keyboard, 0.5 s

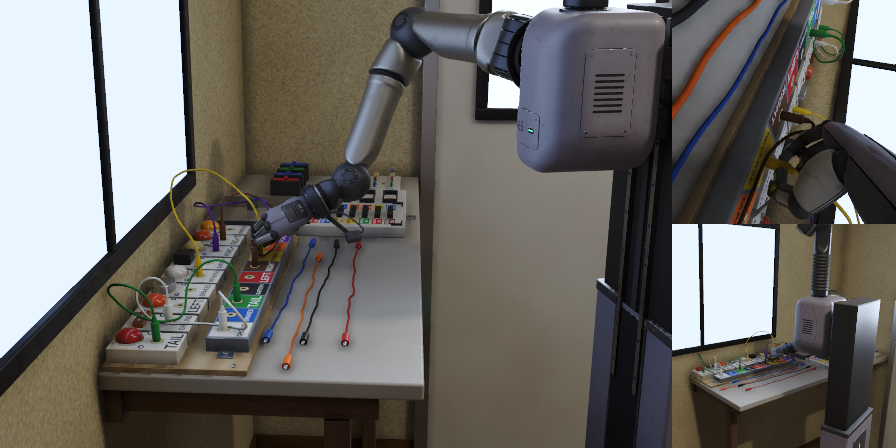R -138 504 1582, -64 66 39, -59 -9 -80, 0, tips 12 32 90, 15 50 93, 5 38 53, -8 36 47. Base. Camera 543, 0 28 96, 100 0 0

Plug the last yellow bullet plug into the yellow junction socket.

> z13 thumb -3 -28 13 index -6 26 12 middle 0 -1 7 ring 0 -2 8
